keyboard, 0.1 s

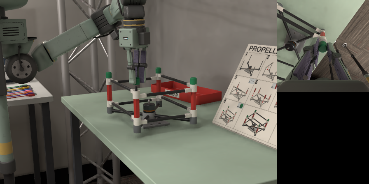R -13 198 1148, 0 100 0, -61 0 -80, 20. Base. Camera 389, -1 21 98, 100 3 0

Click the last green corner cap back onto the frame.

> f5 x19
